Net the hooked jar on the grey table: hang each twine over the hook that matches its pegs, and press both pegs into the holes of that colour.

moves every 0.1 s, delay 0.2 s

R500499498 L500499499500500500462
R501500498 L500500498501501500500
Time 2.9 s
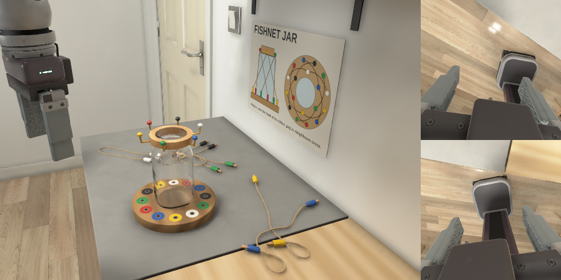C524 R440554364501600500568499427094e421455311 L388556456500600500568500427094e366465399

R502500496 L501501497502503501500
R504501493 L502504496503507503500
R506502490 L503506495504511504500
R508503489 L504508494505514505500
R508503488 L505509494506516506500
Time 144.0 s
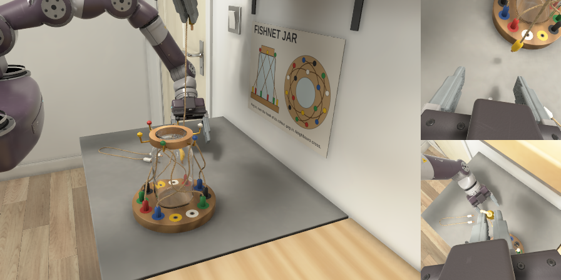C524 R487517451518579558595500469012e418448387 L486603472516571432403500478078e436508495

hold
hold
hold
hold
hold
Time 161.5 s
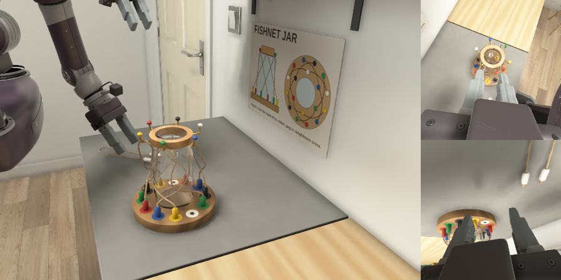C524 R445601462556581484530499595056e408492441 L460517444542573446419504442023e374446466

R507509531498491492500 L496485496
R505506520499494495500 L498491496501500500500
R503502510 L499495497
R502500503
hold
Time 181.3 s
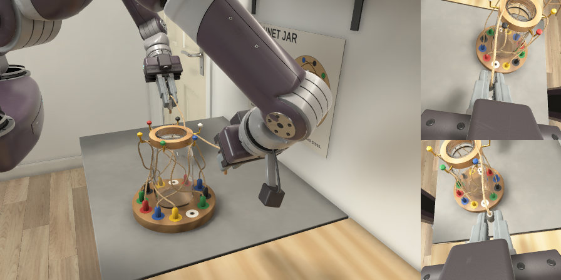C524 R505575381469568566591500542012e470492358 L473575460523571433406500466012e422475486

R499529504 L500529499500502499500
R498529506 L500530497500502499500
R495531510500499500500 L503531491500503500500
R490533517500497500500 L505533482501504500500
R483531523499495499500 L504530473501505499500
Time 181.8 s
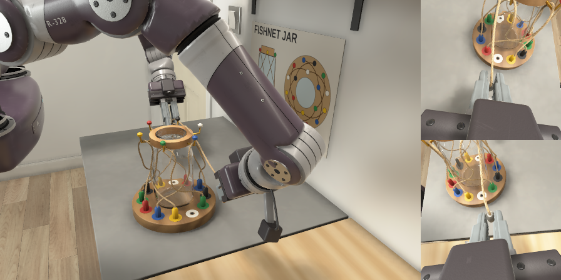C524 R504590384467568566590500544012e474503359 L474590457520571432404500471012e431488487

R476524528499493499500 L501524465500506499500
R473516529500493499500 L498516462500506499500
R473510526500493500500 L497510464500504500500
R477506520500494500500 L497506471500503500500
R483502515500496500500 L498503478
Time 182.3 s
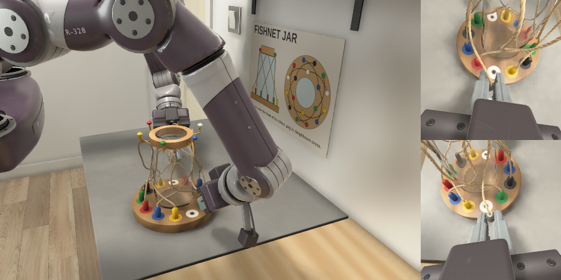C524 R493603398460569561584500555012e476506368 L476602440513571431402500481012e438498476

R489500510 L498500487
L498499495
hold
hold
L499499500500501500500
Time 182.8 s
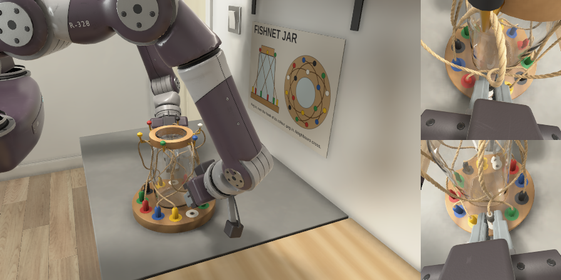C524 R488604402458568560582500557012e476505371 L475603433513571431402500482012e438499471

hold
hold
R499499501500499500500
L499499501
R499502501502500498500 L499502502502500499500
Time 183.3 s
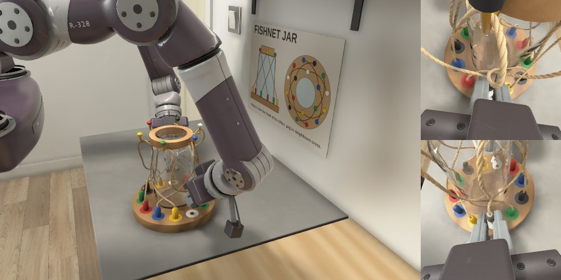C524 R488604402458568560582500558012e476505371 L475603433512571431401500483012e438499471

R499505501503501497500 L499504502503500499500
R499506501502500498500 L498505501
R499505501 L498505501501500500500
R499504501500500499500 L499504501
R499504501 L499504501
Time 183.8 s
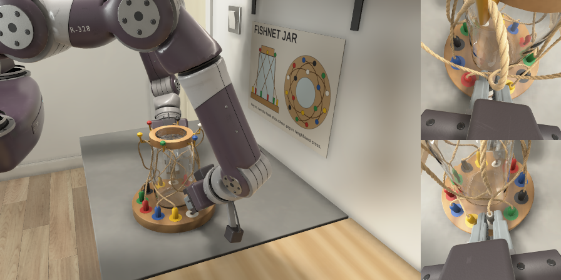C524 R488606402459567562581496558012e477508370 L475606433512573433401501483012e439500471

R499504500 L499504500
R499504500 L499504500
hold
L499501501
hold
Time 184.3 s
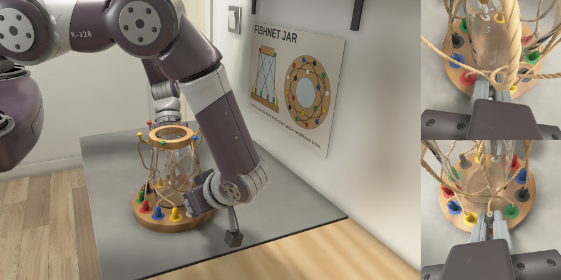C524 R488608402460568562581495558012e477509370 L475608433512573433401501483012e439502471

hold
R499502501 L499502501
R499504501 L499504501
R499505501 L499505501
R499505501 L499505501
R499506501 L499506501
